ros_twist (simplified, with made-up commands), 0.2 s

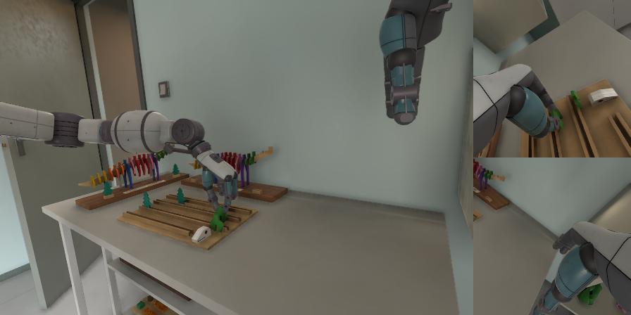R 518 -620 326, 0 0 -100, 100 0 0, 119, tips 21 -14 152, 30 130 154, 6 130 155. L 669 -186 60, -1 1 -100, -7 100 1, 2, tips 21 -41 153, 24 -71 155, 8 -54 87. Base. Camera 90 -601 338, 84 51 -18, 51 -86 -6

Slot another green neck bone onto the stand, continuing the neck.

right_twist: {linear: {x: 0.000, y: 0.000, z: 0.000}, angular: {x: 0.00, y: 0.00, z: 0.00}}
right_gripper: {position: 0.119}
right_thumb: {thumb_x: 0.000, thumb_y: 0.000, thumb_z: 0.000}
right_index: {index_x: 0.000, index_y: 0.000, index_z: 0.000}
right_middle: {middle_x: 0.000, middle_y: 0.000, middle_z: 0.000}
left_twist: {linear: {x: 0.010, y: 0.000, z: 0.097}, angular: {x: 0.00, y: 0.00, z: 0.04}}
left_gripper: {position: 0.000}
left_thumb: {thumb_x: 0.000, thumb_y: 0.000, thumb_z: 0.000}
left_index: {index_x: 0.000, index_y: 0.000, index_z: 0.000}
left_middle: {middle_x: 0.000, middle_y: -0.002, middle_z: -0.012}
cmd_vel: {linear: {x: 0.000, y: 0.000}, angular: {z: 0.00}}
